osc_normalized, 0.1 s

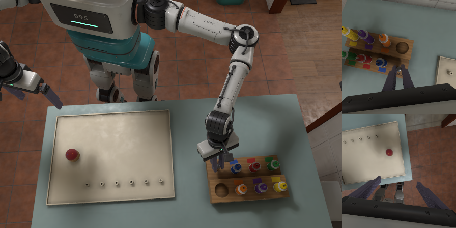R 435 -68 243, 0 0 -100, 0 -100 0, 128. L 467 574 78, 26 21 -94, 63 -78 0, 17. Base. Camera 691 455 1030, -37 -10 -92, -25 97 0

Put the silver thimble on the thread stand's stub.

[0.000, 0.000, 0.000, 0.000, 0.000, 0.000, -1.00, -0.002, 0.009, -0.006, 0.000, 0.000, 0.000, 0.80, 0.000, 0.000, 0.000]
